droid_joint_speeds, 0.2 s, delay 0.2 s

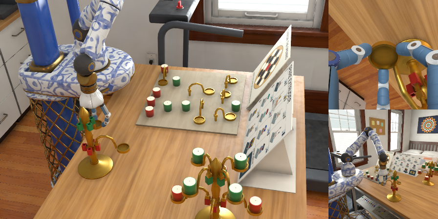R joints 17 41 -61 125 52 46 -50, 208 -338 118, 0 0 -100, 48 -88 0, 40, tips 0 -27 146, 25 15 146, -25 14 146. Torso joints 574. Base. Camera 833 -1457 1050, -24 78 -58, 97 25 -6

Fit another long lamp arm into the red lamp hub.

[0.04, 0.07, 0.09, 0.02, 0.10, -0.11, -0.01, 0.82, 0.000, -0.012, 0.006, 0.014, 0.008, 0.008, -0.011, 0.007, 0.008, 0.000, 0.000, 0.000, 0.00]
